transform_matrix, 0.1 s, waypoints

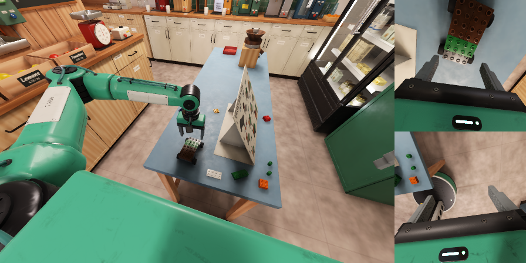R 402 -423 272, 0 0 -100, 0 -100 0, 110. L 490 161 83, 0 0 -100, -10 99 0, 84. Base. Head 17 50. Camera 128 21 569, 61 19 -76, 30 -95 0
right matrix: 1.000 0.000 -0.002 0.402 0.000 -1.000 0.002 -0.423 -0.002 -0.002 -1.000 0.272; gripper: 0.110
left matrix: -0.995 -0.102 -0.002 0.490 -0.102 0.995 0.002 0.161 0.002 0.003 -1.000 0.083; gripper: 0.084
base: 0.000 0.000 0.000
head: 0.302 0.868

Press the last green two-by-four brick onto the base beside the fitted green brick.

right matrix: 1.000 0.000 -0.001 0.402 0.000 -1.000 0.001 -0.423 -0.001 -0.001 -1.000 0.272
left matrix: -0.941 -0.337 -0.004 0.527 -0.337 0.941 0.005 0.173 0.002 0.006 -1.000 0.085
base: 0.000 0.001 0.000
head: 0.289 0.865
